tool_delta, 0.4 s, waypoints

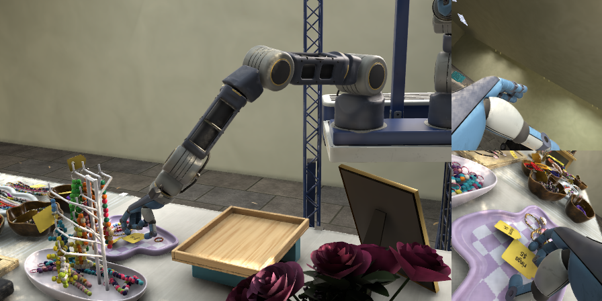R -238 569 1209, -13 95 -28, -86 4 51, 29, tips 13 11 91, 13 68 91, 5 37 62, -9 34 55. L 389 2 1095, -89 -15 -43, -46 34 82, 81, tips 13 10 103, 18 -89 104, 3 -89 105, -11 -90 102. Camera 583, -1 28 96, 100 4 0

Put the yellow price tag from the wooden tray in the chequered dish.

R500500501498500500487t501512498i502487497m500500498r500500499 L500500500500500500500
